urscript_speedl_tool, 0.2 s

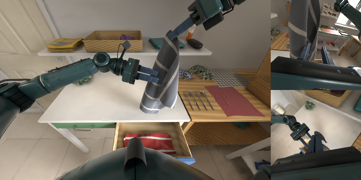R 125 81 352, -56 71 43, 63 3 77, 2. L 78 221 317, 97 21 -13, -13 0 -99, 37. Base. Head 0 43. Camera 1405, 0 68 73, 100 0 0

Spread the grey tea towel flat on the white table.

speedl(in_tool([0.000, 0.000, 0.000, 0.00, 0.00, 0.00]), a=5) # right
rq_move(255) # right
speedl(in_tool([0.015, -0.006, 0.098, 0.00, 0.00, 0.00]), a=5) # left
rq_move(169) # left
set_base([0.000, 0.000, 0.00])
set_head([0.00, 0.00])
